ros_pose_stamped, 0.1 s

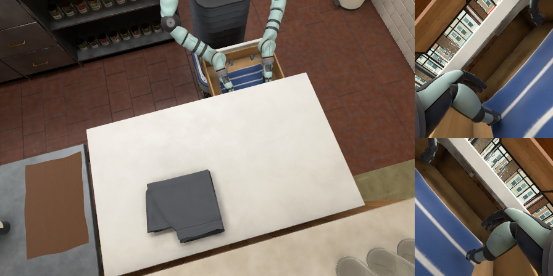R 571 -93 750, 37 5 -93, 92 12 37, 55, tips 13 5 105, 18 73 105, 3 73 105. L 568 115 750, 36 -4 -93, -92 11 -37, 54, tips 13 -6 105, 18 -72 105, 3 -73 105. Base. Camera 1134 -327 1943, -28 4 -96, 25 97 -4
right_pose: {position: {x: 0.5708, y: -0.0932, z: 0.7502}, orientation: {x: 0.649, y: 0.736, z: 0.143, w: 0.126}}
right_gripper: {position: 0.0553}
right_thumb: {thumb_x: 0.0125, thumb_y: 0.0053, thumb_z: 0.1046}
right_index: {index_x: 0.0178, index_y: 0.0732, index_z: 0.1052}
right_middle: {middle_x: 0.0033, middle_y: 0.0732, middle_z: 0.1051}
left_pose: {position: {x: 0.5684, y: 0.1148, z: 0.7500}, orientation: {x: -0.653, y: 0.734, z: -0.139, w: 0.123}}
left_gripper: {position: 0.0540}
left_thumb: {thumb_x: 0.0128, thumb_y: -0.0059, thumb_z: 0.1047}
left_index: {index_x: 0.0178, index_y: -0.0720, index_z: 0.1052}
left_middle: {middle_x: 0.0034, middle_y: -0.0730, middle_z: 0.1051}
base: {forward: 0.0000, left: 0.0000, turn_left: 0.000}

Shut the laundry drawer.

right_pose: {position: {x: 0.5607, y: -0.0932, z: 0.7635}, orientation: {x: 0.646, y: 0.739, z: 0.143, w: 0.125}}
right_gripper: {position: 0.0482}
right_thumb: {thumb_x: 0.0125, thumb_y: 0.0103, thumb_z: 0.1046}
right_index: {index_x: 0.0178, index_y: 0.0692, index_z: 0.1052}
right_middle: {middle_x: 0.0033, middle_y: 0.0712, middle_z: 0.1051}
left_pose: {position: {x: 0.5584, y: 0.1147, z: 0.7634}, orientation: {x: -0.649, y: 0.737, z: -0.142, w: 0.126}}
left_gripper: {position: 0.0473}
left_thumb: {thumb_x: 0.0128, thumb_y: -0.0109, thumb_z: 0.1047}
left_index: {index_x: 0.0178, index_y: -0.0680, index_z: 0.1052}
left_middle: {middle_x: 0.0034, middle_y: -0.0703, middle_z: 0.1051}
base: {forward: 0.0000, left: 0.0001, turn_left: 0.000}
